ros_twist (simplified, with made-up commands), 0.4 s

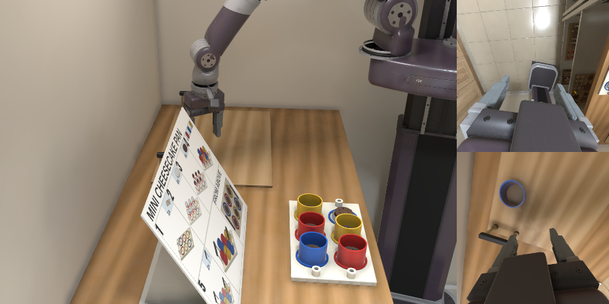R 270 -610 973, -6 -6 -100, -73 68 1, 68. L 442 211 1093, 0 0 -100, 0 -100 0, 94. Base. Camera 1437 -150 1594, -84 -28 -47, -32 95 0

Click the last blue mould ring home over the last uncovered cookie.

right_twist: {linear: {x: -0.077, y: -0.177, z: -0.034}, angular: {x: -0.04, y: 0.04, z: 0.04}}
right_gripper: {position: 0.068}
left_twist: {linear: {x: 0.000, y: 0.000, z: 0.000}, angular: {x: 0.00, y: 0.00, z: 0.00}}
left_gripper: {position: 0.094}
cmd_vel: {linear: {x: 0.000, y: 0.000}, angular: {z: 0.000}}
